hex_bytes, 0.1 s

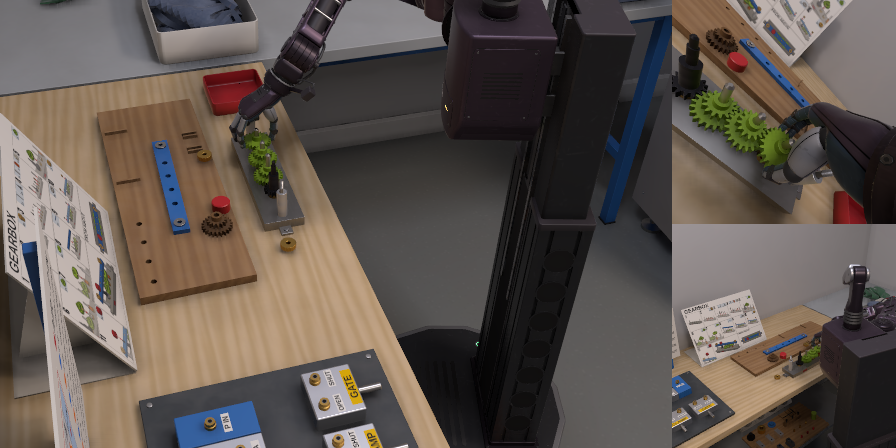R -136 1067 1523, -1 100 0, -94 -1 -35, 50, tips 13 8 105, 21 71 106, 5 71 105, -8 36 47, -18 35 42. Base. Camera 1131, 2 65 76, 100 -3 0

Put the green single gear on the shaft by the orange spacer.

8088087E780080080053C7FF7E38007FF81E7FE7FE81C7FF800800800800800800800800800
